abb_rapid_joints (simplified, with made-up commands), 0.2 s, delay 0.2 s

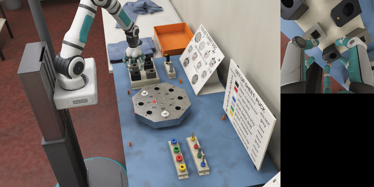R joints -46 35 111 0 34 135, 403 356 126, 0 0 -100, 1 -100 0, 78, tips 0 -47 147, 45 -15 146, 27 38 146, -28 38 146, -44 -14 147. Torso joints 818. Base. Camera 278 -1206 1192, 7 77 -64, 99 -14 -6
MoveAbsJ [-45.9,35.0,111.0,0.0,34.1,135.2], v10, fine, tool0;
g_MoveTo 78.0;
Set_thumb [0.0,-46.8,146.5];
Set_index [44.6,-14.6,146.5];
Set_middle [27.3,38.0,146.4];
Set_ring [-27.8,38.3,146.1];
Set_little [-44.5,-14.5,146.6];
Set_torso [818.4];
Set_base [0.0,0.0,0.0];

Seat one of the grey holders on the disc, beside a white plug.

MoveAbsJ [-50.0,40.7,103.8,0.6,35.4,139.0], v150, fine, tool0;
g_MoveTo 78.3;
Set_thumb [0.0,-46.4,146.4];
Set_index [45.1,-14.6,146.4];
Set_middle [27.3,38.4,146.5];
Set_ring [-28.0,38.4,146.1];
Set_little [-45.0,-14.3,146.6];
